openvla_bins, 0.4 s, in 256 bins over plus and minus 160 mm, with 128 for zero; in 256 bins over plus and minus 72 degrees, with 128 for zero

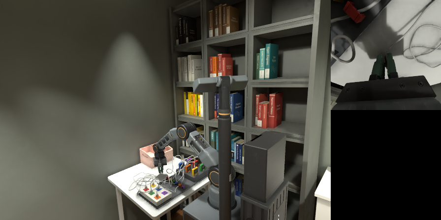R -36 466 1443, 6 98 18, -98 10 -20, 10. Base. Camera 762, -6 -98 -18

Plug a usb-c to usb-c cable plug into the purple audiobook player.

123 109 134 133 202 142 0 128 128 128
